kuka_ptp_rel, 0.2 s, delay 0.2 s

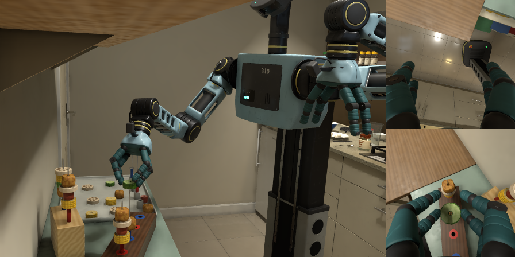R joints 37 3 -35 85 32 -75 79, 581 47 226, 41 49 -77, 76 -65 0, 29, tips 19 -23 131, 19 23 131, -19 24 131, -19 -24 131. L joints 86 110 -57 125 -71 113 -70, 273 435 427, 0 0 -100, 0 -100 0, 112, tips 19 66 131, 19 -66 131, -19 -66 131, -19 66 131. Torso joints 873. Base. Camera 937 972 548, -50 -85 -18, -86 50 4

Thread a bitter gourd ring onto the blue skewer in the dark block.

R: PTP_REL {A1 -1.10, A2 -0.10, A3 -0.40, A4 -1.93, A5 -0.35, A6 2.60, A7 -1.03}
R: GRIP(29.2)
L: PTP_REL {A1 -0.05, A2 -0.05, A3 -0.08, A4 -0.16, A5 -0.10, A6 -0.04, A7 -0.13}
